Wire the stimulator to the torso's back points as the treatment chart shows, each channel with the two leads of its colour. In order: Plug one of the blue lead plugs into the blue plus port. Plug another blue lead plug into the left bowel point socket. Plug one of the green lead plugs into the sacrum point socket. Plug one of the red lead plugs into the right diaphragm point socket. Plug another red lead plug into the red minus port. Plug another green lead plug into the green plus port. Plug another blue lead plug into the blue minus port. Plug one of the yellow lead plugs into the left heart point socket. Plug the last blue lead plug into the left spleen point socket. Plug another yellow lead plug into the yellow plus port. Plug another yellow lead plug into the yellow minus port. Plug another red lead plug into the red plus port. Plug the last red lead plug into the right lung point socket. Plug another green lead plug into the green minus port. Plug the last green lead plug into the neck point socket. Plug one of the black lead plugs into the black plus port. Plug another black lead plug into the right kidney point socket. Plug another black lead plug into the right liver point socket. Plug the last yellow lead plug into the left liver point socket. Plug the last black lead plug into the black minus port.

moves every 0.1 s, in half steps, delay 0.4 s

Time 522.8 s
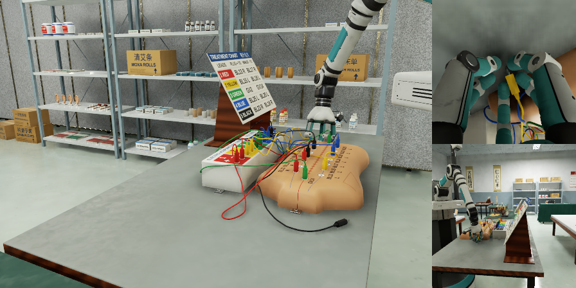C515 R593592567488597477456474414027t500480647i519494646m513517648r486518648l480494646e629450526

Rm491496496r510493495
Rm489501497r511496494
Rm489505498r511501496
hold
R504498501503500497500
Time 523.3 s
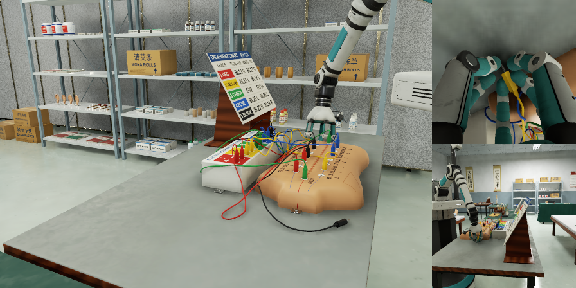C515 R593592567488597477456474414019t500480647i519494646m512510646r488512647l480494646e629450526

R511496509513504493500
R515494517524506486500
R516494521529508483500
R515496523528508484500
R515500523518504491500
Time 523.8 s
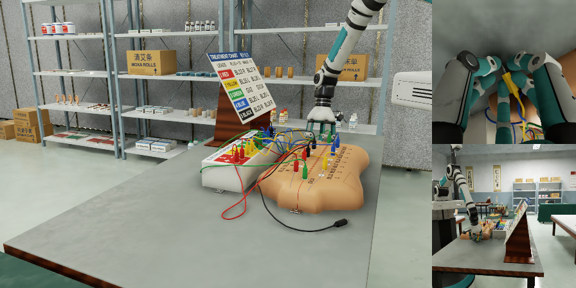C515 R594592568490598481454479414022t500480647i519494646m511514647r488516647l480494646e628449525

R517504524
R518506525
R517504524
R517504524
R518504522
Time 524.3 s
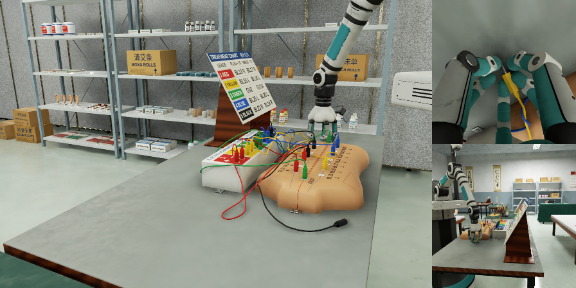C515 R598592575500600500449500414023t500480647i519494646m511514647r488516647l480494646e627446523

R511504514
hold
hold
hold
Rt500488499m504506499r496506499
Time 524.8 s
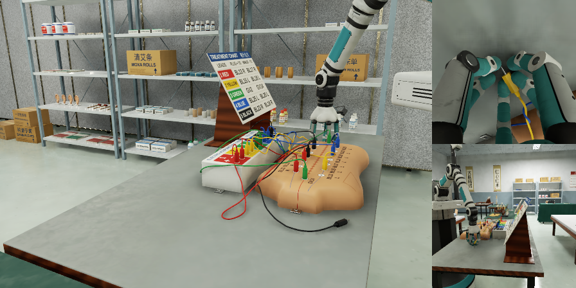C515 R602593581500600500449500414022t500480647i519494646m511514646r488516647l480494646e629449526

hold
Rt500487499m504506499r496506499
Rt500487500m504506499r494507500
Rm505507501r497504501
Rt500494501m503505502
hold
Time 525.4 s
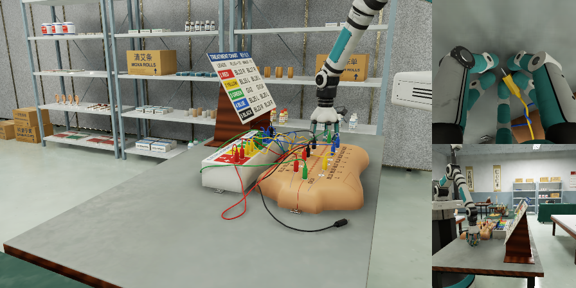C515 R602593581500600500449500414036t500470646i519494646m514518645r485520646l480494646e629449526

Rr501500500
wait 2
R501484498
R503470497
R498460490500496500500
R492456481500494500500
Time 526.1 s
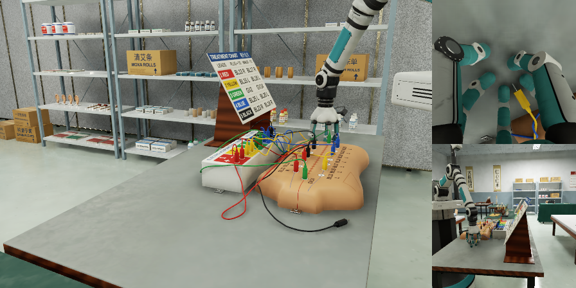C515 R602593581500600500449500414052t500459647i519494646m518525647r482525647l480494646e629449526

R482460468
R473470454500498500500
R471486450
R474496456
R486500473
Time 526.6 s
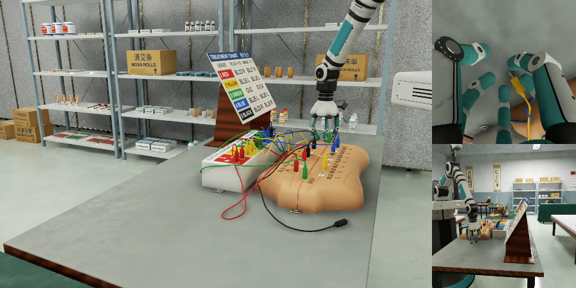C515 R600585578500600500451500413052t500459647i519494646m518525647r482525647l480494646e629441521

hold
hold
hold
Rm496494501r505493500
hold
